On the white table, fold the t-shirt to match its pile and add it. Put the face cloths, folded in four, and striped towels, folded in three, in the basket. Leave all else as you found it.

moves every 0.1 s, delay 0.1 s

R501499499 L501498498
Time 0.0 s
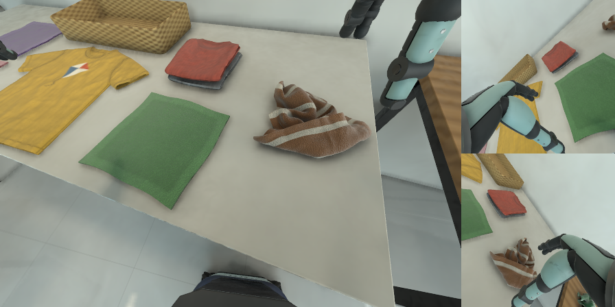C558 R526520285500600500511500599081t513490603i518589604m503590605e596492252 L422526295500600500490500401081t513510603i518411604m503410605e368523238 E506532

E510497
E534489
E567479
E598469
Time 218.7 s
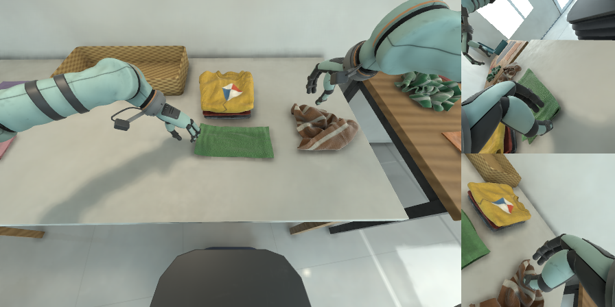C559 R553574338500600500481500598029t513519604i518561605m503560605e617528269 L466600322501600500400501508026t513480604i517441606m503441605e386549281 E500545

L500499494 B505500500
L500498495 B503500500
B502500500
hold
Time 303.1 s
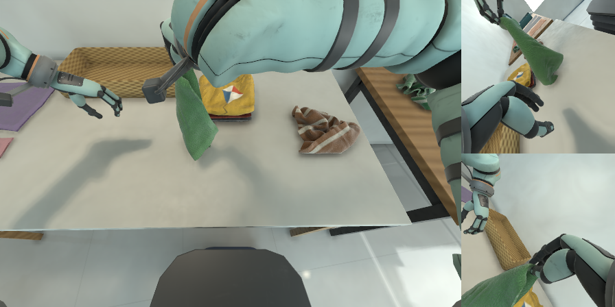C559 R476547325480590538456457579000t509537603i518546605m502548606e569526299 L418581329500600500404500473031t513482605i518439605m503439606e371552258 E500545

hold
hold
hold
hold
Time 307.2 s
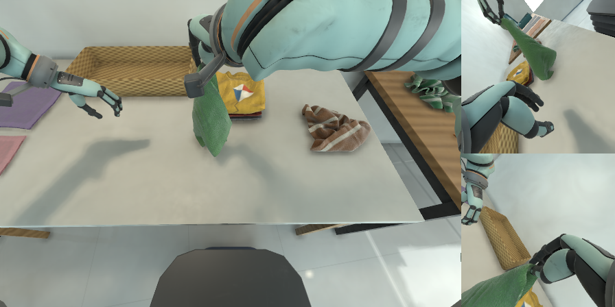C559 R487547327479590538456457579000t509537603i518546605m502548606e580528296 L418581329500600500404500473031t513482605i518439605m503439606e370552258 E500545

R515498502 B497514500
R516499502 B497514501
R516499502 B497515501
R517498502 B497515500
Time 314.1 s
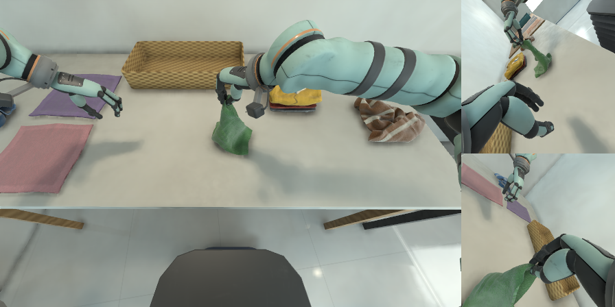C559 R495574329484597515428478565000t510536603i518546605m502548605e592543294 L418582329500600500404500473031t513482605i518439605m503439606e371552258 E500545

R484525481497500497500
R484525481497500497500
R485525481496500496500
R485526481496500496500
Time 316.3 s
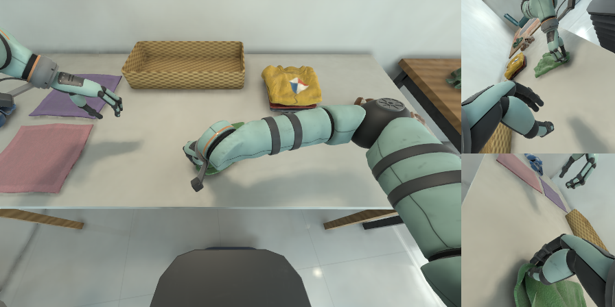C559 R475608306500600500426500567013t513527605i518552605m504553605e567559300 L418582330500600500404500473031t513482605i518439605m503439606e371552258 E500545

R501497499t500492500i500508500m500508500
hold
hold
hold
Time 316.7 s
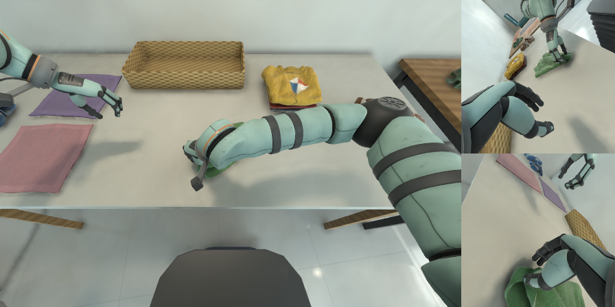C559 R475608306500600500426500567028t513519605i517560606m503560605e567559300 L418582330500600500404500473031t513482605i518439605m503439606e371552258 E500545

hold
R501495499 L505499497500498500500t500499500i500501500
R501491499 L509501495500496500500m500501499
R501487499 L514502494500493500500
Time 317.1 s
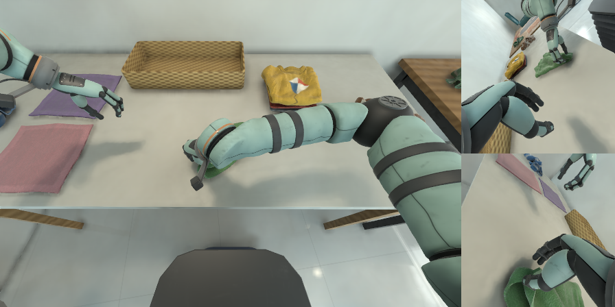C559 R475606306500600500426500567031t513518605i517561606m504561605e567558300 L420582329500600500405500470030t513482605i518440605m503440605e371552257 E500545

R501484499500499501500 L518503492500490500500i500499500
R503484500 L520503491500488500500i500501500
R504486501501500501500 L521503491500487499500
R506488502501501501500m500499500 L520503491501487499500i500501500
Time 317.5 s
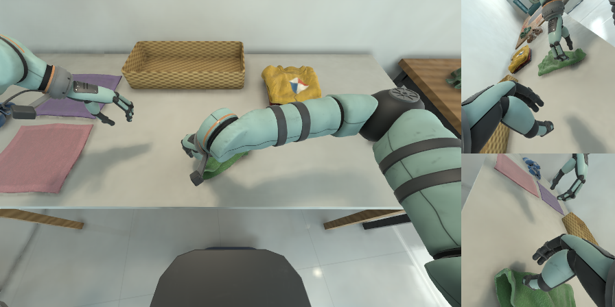C559 R476601307500600500425500567031t513518605i517561606m504561605e568555301 L427584326500600500410500456029t513482605i518440605m503440605e370551255 E500545

R509490502502501501500t500501500 L518503492502486499500
R512491503502501502500e513494498 L517503493502486498500
R514492505501501502500i500499500 L517502492502487498500
R516493506501502502500 L516502492502487498500
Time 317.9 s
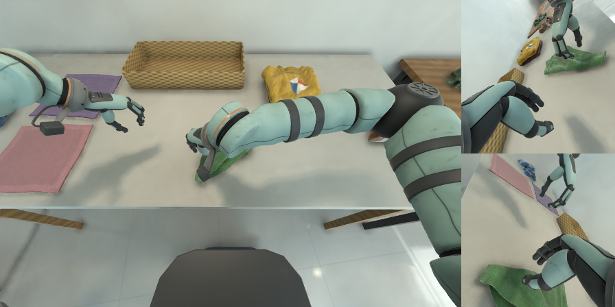C559 R481597309497600503427496568030t513518605i517561606m504560605e574552300 L435586323502600503423503436028t513482605i518441605m503440605e368549252 E500545

R518494506502502502500 L515502493502487498500
R519494507 L515502493502486498500
R519495507502501501500 L515502493501486498500
R519496507502501502500 L516502493501487498500
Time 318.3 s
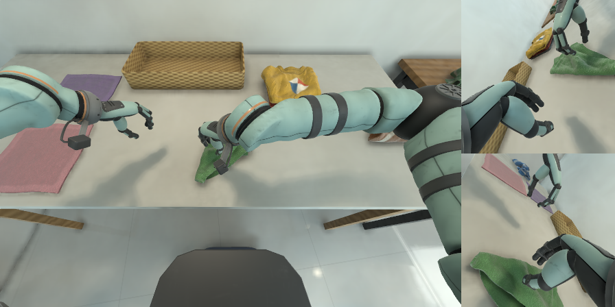C559 R488595313495600505428492569029t513518605i517560606m504560605e582551298 L442588320504600506438507422028t513482605i518441605m503440605e368549253 E500545

R519497507501501502500 L516502493502487498500
R519498507502501501500 L516502493502486499500
R518498507502501502500 L517502493502486499500
R518499508502501502500 L517502493503486499500
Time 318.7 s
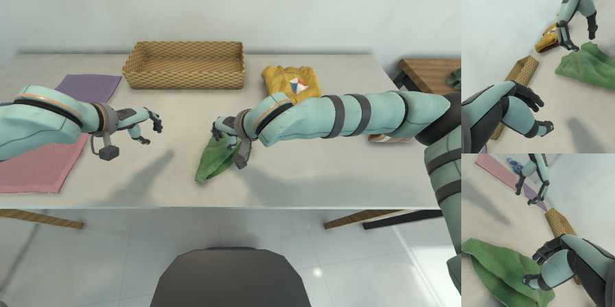C559 R496594316492599508430488570029t513518605i517560606m504560605e591552294 L448590318504599510456510411028t513482605i518441605m503440605e371553258 E500545

R518500508502501501500 L517503492503486499500
R519500508502501502500 L517503492502487499500
R519500509502501502500 L517503493502487499500e518523523
R517501508502501501500 L516503494503488499500e525546519
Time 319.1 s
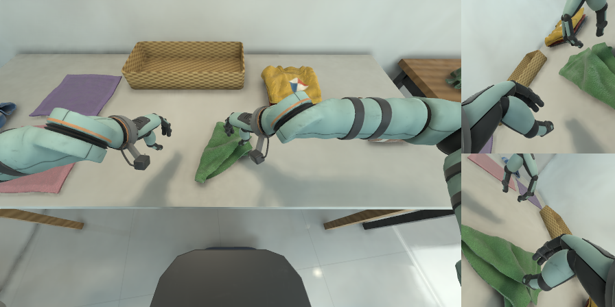C559 R504595320489599511431485571029t513518605i517560606m504560605e599553289 L456592315503599514475514404028t513482605i518441605m503440605e377561266 E500545

R515501507502500501500 L517502494503491500500e544584510
R514501506501500502500 L513501495502491500500e570611495
R515501507501501502500 L509502495502489500500e596610478
R515502507502501501500 L509504494502489500500e592578474
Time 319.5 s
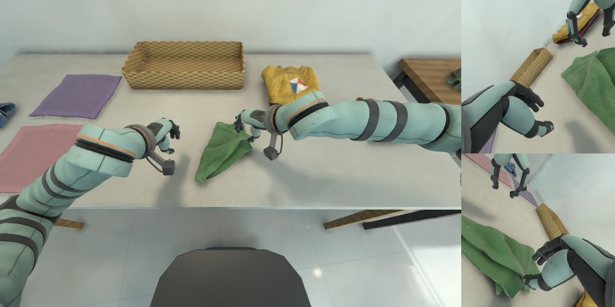C559 R510596324487598513432482571029t513518605i517560606m504560605e605553285 L461593313502598518490518402028t513482605i518441605m503440605e405603264 E500545

R512501505 L509503494501491501500e559537483
R508500503 L506501495501494501500e529514492
R503500502 L502500497e511505497
R500500500
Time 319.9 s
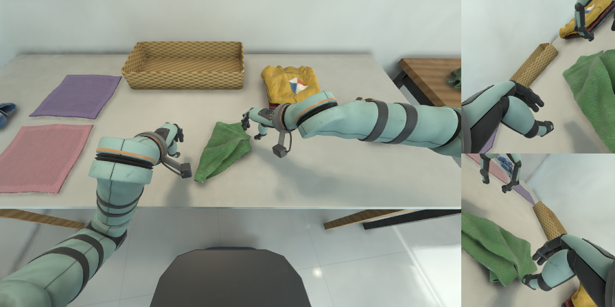C559 R514597326487598514432480571029t513518605i517560606m504560605e607553283 L464594312500598520499520402028t513482605i518441605m503440605e422613259 E500545

R499499499500500501500
hold
hold
hold
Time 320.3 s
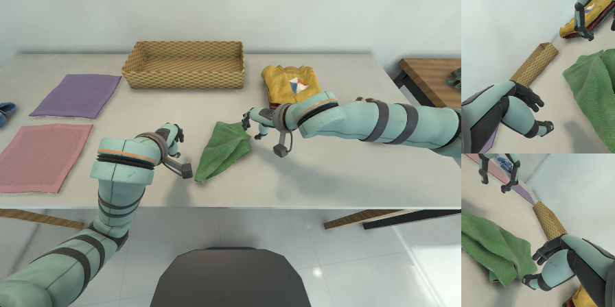C559 R514597326486598514432480571029t513518605i517560606m504560605e607553282 L464594312500598520498520402028t513482605i518441605m503440605e422613259 E500545

hold
R499498499 L499499499
R498498499
L499498499
hold
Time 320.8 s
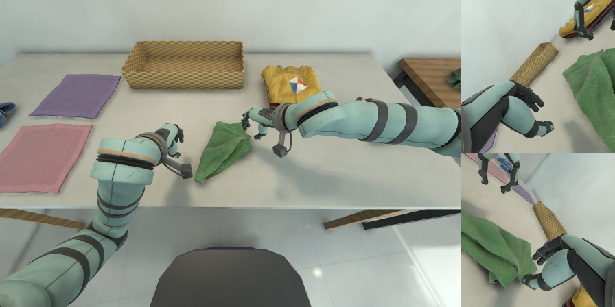C559 R514597326486598514432480571029t513518605i517560606m504560605e607553283 L464594312500598520498520402028t513482605i518441605m503440605e422613259 E500545

hold
hold
B498497505
B492488516
B485477531
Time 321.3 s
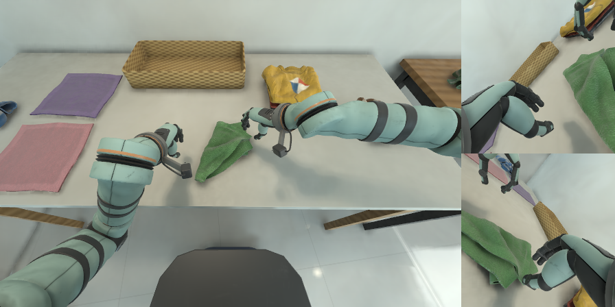C559 R514597326486598514432480571029t513518605i517560606m504560605e608553282 L464595311501598519499519402028t513482605i518441605m503440605e423613258 E500545

B479466546
B475458557
B472452565
B470450569
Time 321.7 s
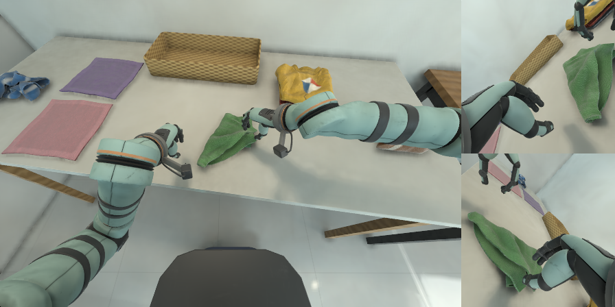C559 R514596326486598514432480571029t513518605i517560606m504560605e607553282 L464594311500598520498520402028t513482605i518441605m503440605e422613263 E500545

B471450568
B473453563
B476460555
B481469543
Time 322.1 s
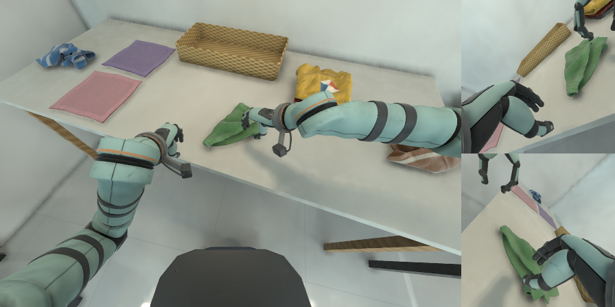C559 R513597327485598514433480571029t513518605i517560606m504560605e606553284 L463594312500598520498520402028t513482605i518441605m503440605e421613260 E500545

B487479529
B494490513
hold
hold
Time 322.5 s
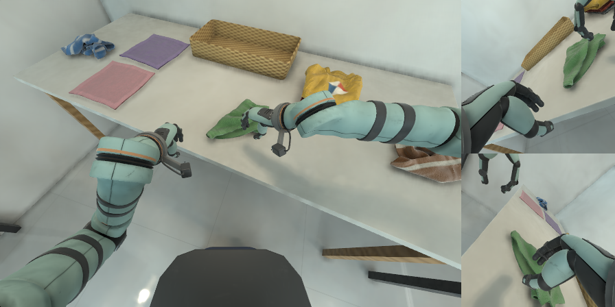C559 R513597327486598514432480571029t513518605i517560606m504560605e606553284 L463594312500598520498520402028t513482605i518441605m503440605e421613260 E500545

hold
hold
hold
hold
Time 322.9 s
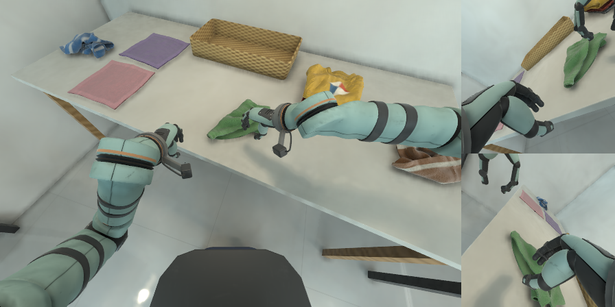C559 R514597326486598514432480571029t513518605i517560606m504560605e607553283 L464594312500598520498520402028t513482605i518441605m503440605e422613259 E500545

hold
hold
hold
hold
R501498501500501500500 L503498502
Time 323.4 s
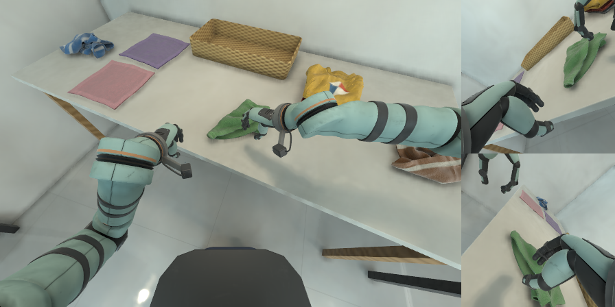C559 R514597326486598514432480571029t513518605i517560606m504560605e607553283 L464594312500598520498520402028t513482605i518441605m503440605e422613259 E500545

R503497504500503500500 L508498505500499500500
R505496507500505500500 L513499509500498500500
R507496510500507500500 L517499513500498500500
R509497513500508499500 L519500516500498500500
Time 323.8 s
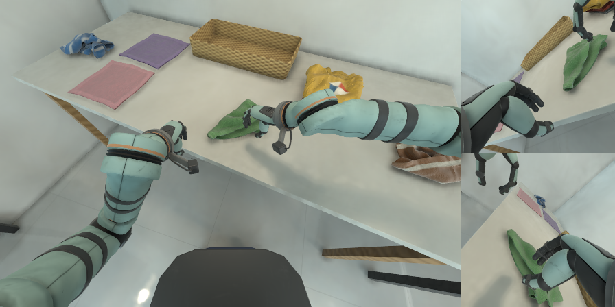C559 R515596329486598515437480575029t513518605i517560606m504560605e607553283 L468594315500598519500519402028t513482605i518441605m503440605e426612263 E500545

R511497516501509499500 L522500518501498499500
R511497517501510500500 L522500519501497499500
R512498518500510500500 L521501519501496500500e507487519
R512501519500511500500 L521503519501496500500e507487518
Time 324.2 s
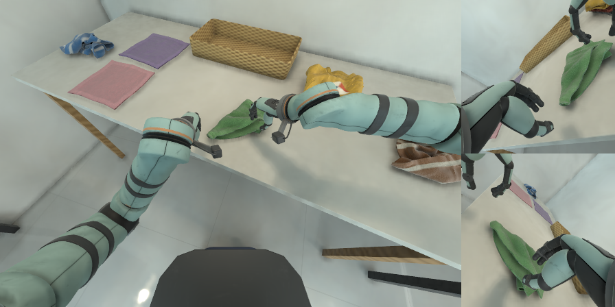C559 R520595336489598517448480583029t513518605i517560606m504560605e607552283 L477595324499598520505520402028t513482605i518441605m503440605e431607271 E500545

R512503520501511500500 L521505518500495499500e508488516
R511505518501510499500 L519507516500495499500e508490514
R510505516500509499500 L515507514501496499500
R508504512500507500500 L510505510501497500500
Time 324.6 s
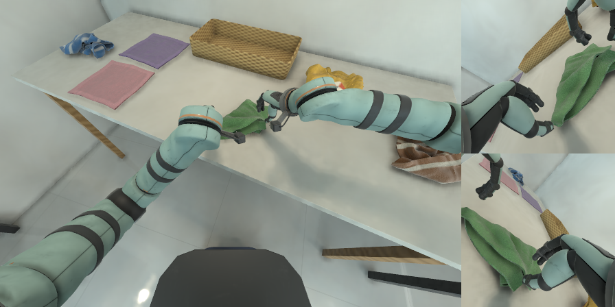C559 R525597344492598518460480589029t513518605i517560606m504560605e606554283 L485598331497598519511519403028t513482605i518441605m503440605e434604275 E500545

R504502508501504500500 L507502507
R502500504501502500500 L504500503
L500499500500500499500
hold
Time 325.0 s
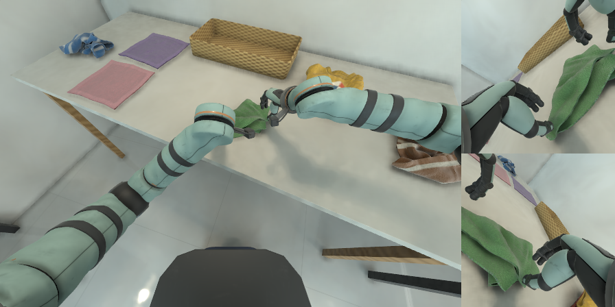C559 R528599349493598519467480592029t513518605i517560606m504560605e605555284 L489600335497598520514520403028t513482605i518441605m503440605e436602277 E500545

hold
R499499499500498500500 L501499499
R500499500499496499500m500499500 L502499499
R502499500499494499500 L502499499
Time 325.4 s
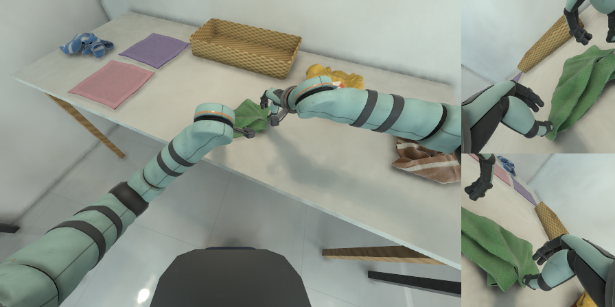C559 R528599349493598519465480592029t513518605i517560606m504560605e605555284 L489600335497598520514520403028t513482605i518441605m503440605e436602278 E500545

R503499501499492500500 L503500499t500499500m500499500
R503501502499490499500 L504501500m500500501
R503502503498489499500t500501500i500499500 L503502500
R503503503498488499500 L503503500m500501500
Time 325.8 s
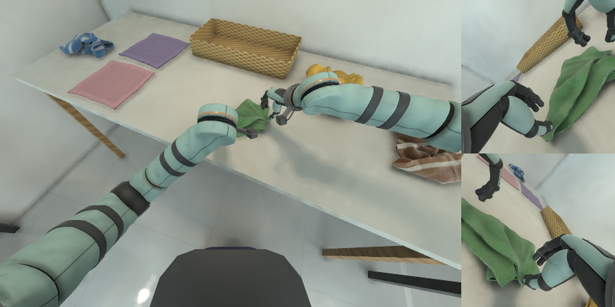C559 R529600350492598516453483586029t513518605i517560606m504559605e606553283 L491601335497598520514520403028t513481605i518441605m503440605e437602278 E500545

R503504503499488499500 L502504501
R502505503499488499500 L501505502
R502506504499488499500 L501505502
R502509504499488500500 L501506502
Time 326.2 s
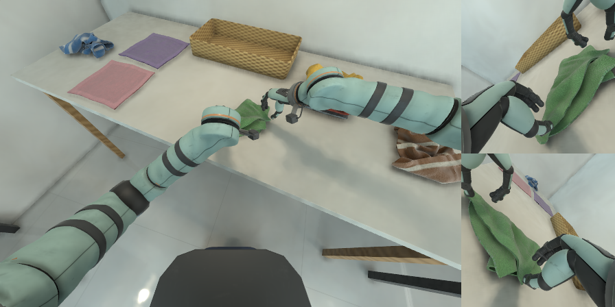C559 R531602351491599512439485578027t513519605i517559606m504559605e607552283 L492604336497598520514520403027t513481605i518441605m503441605e437602278 E500545

R502511504500489500500 L500508502
R501513503500492500500 L500510502
R500515501500495500500 L500512501e492497502
R499513500 L499512500e492497501
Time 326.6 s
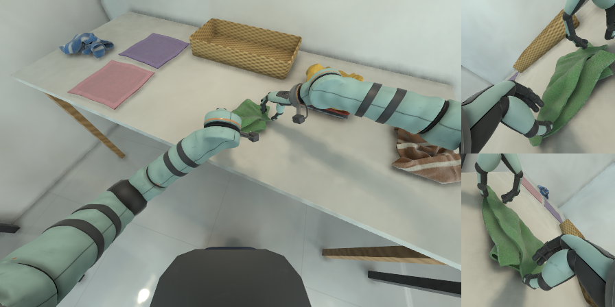C559 R532609353489599509427486567027t513519605i517559606m504559605e605556283 L493609337497598519514520403027t513481605i518441605m503441605e434601278 E500545

R499511499 L498509499e494499500
L499504499
R499500499
hold
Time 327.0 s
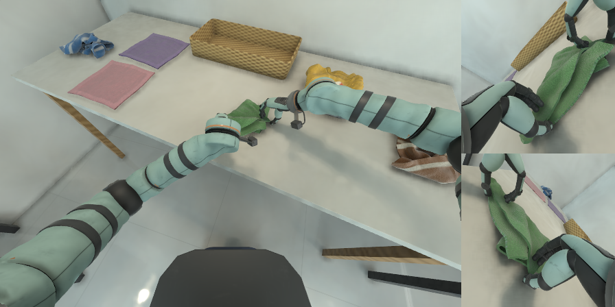C559 R532613354489599510426485566027t513519605i517559606m504559605e605558284 L492613338497598520514520403027t513481605i518441605m503441605e433601278 E500545

L499499499
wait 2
R499499499t500501500i500499500 Lt500498500i500502500m500502500
R499499500t500509498i500494498m500497499 L500498500t501489498i500506499m500503499
R498499500t501520494i500487496m500493498 L499499501t502477493i499514496m500507498
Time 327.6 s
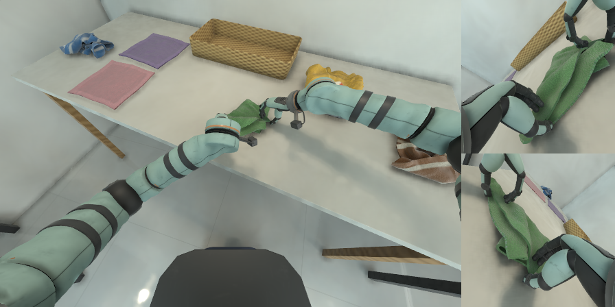C559 R531613354489599510426485566024t513521605i517557605m504559605e604558284 L492613338497598520514520403022t513478604i518443605m503442605e433601278 E500545

R498499500t503529488i499481493m500490496 L499499501t503468486i499520492m501511496
R498499500t503526488i499482494m500490497 L499499501i499516494m501510497
R498499500i500486495m500493498 Lt502483492i500513495m500507498
R498499500i500485494m500495499 L499498501i500514495m500506499
